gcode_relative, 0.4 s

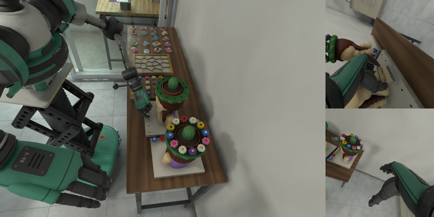R 367 -461 454, 0 0 -100, 100 0 0, 96, tips 15 -12 123, 21 106 124, 4 106 125, -13 107 122, -28 104 102. L 463 17 77, 47 16 -87, -18 98 8, 36, tips 15 -12 124, 15 -81 125, 6 -45 63, -10 -42 57, -22 -41 51. Base. Camera 510 -557 814, 4 63 -77, 99 6 10

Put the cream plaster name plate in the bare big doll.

T2 G91 G1 X0.3 Y0.3 Z-7.3 A0.2 B0.5 C-0.5 S20.9
